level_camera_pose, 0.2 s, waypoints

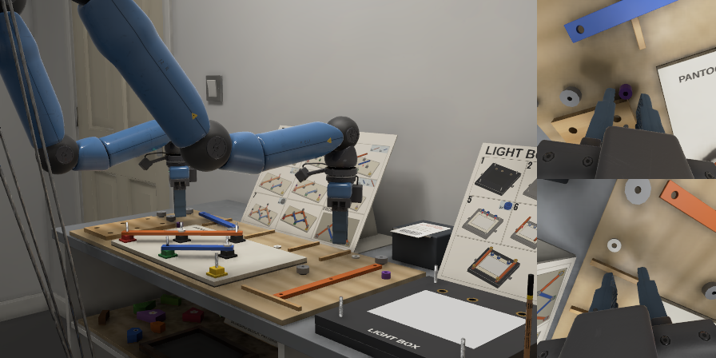R 151 357 1393, -1 100 0, -20 -1 -98, 28. L -238 363 1706, 0 100 0, 18 0 -98, 28. Base. Camera 1248, 0 16 99, 100 1 0
R538589598499600500480499402028 L440591676500600500518500402028 B500500500

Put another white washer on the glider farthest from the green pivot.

R545590599500600500480500402028
